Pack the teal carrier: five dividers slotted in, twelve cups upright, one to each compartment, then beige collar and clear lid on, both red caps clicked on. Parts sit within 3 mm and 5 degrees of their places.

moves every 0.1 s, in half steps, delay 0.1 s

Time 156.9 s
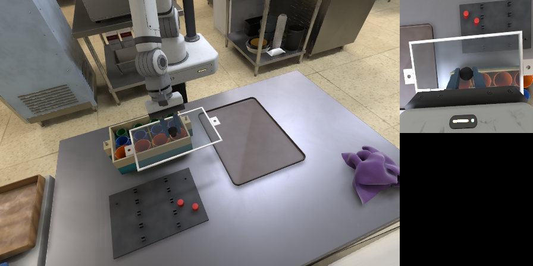C550 R465630358513594468407501463029e457501432

R378502568
R405508552
R434516535499502501500
R466512518
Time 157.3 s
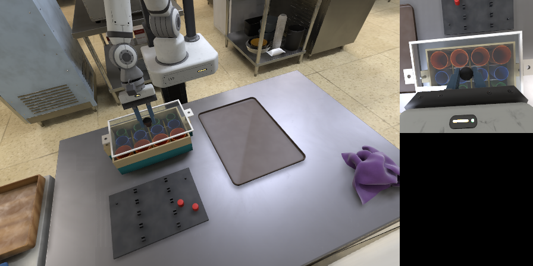C550 R443631370513594468407501464029e447498438

hold
hold
R501500499
hold
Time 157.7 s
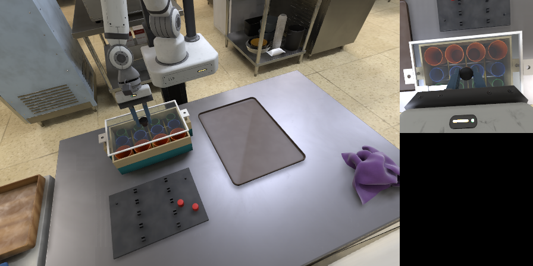C550 R441632372512594468407500464029e445498438

hold
R501504499
R501510499
R501514499
